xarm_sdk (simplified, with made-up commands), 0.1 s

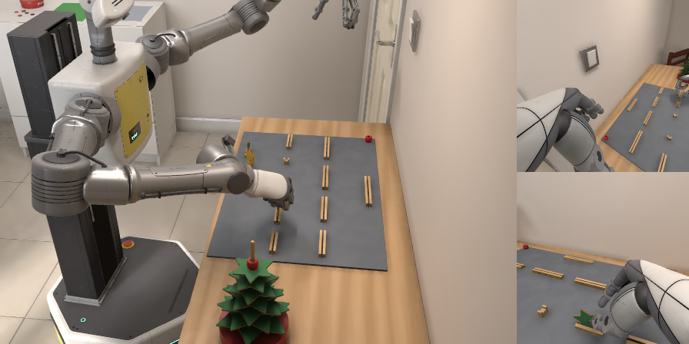R 577 -239 79, 3 50 -87, 100 3 6, 6, tips 16 35 134, 17 66 135, 7 47 80, -11 44 71. L 639 331 350, -22 -37 -90, -86 52 0, 104, tips 9 10 133, 25 -112 135, 6 -113 135, -11 -113 131. Base. Camera 749 -1334 893, -16 82 -55, 98 19 -1
right.set_servo_cartesian([576.6, -239.0, 79.3, 176.1, -29.7, 93.9])
right.set_gripper_position(48)
right.move_thumb(15.9, 34.6, 134.4)
right.move_index(16.7, 66.3, 135.3)
right.move_middle(6.7, 47.1, 80.2)
right.move_ring(-10.6, 43.7, 71.5)
left.set_servo_cartesian([638.9, 331.1, 349.7, -179.8, -25.2, -121.1])
left.set_gripper_position(850)
left.move_thumb(8.8, 9.9, 133.1)
left.move_index(24.9, -112.5, 134.8)
left.move_middle(6.5, -112.6, 135.3)
left.move_ring(-11.3, -113.2, 131.3)
base.move(0.0, 0.0, 0.0)

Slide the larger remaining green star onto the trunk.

right.set_servo_cartesian([576.3, -235.9, 65.7, 176.1, -29.6, 93.8])
right.set_gripper_position(20)
right.move_thumb(16.4, 38.6, 134.4)
right.move_index(16.7, 63.8, 135.3)
right.move_middle(6.6, 47.2, 80.4)
right.move_ring(-11.0, 43.5, 71.4)
left.set_servo_cartesian([639.1, 330.9, 349.6, -179.8, -25.2, -121.1])
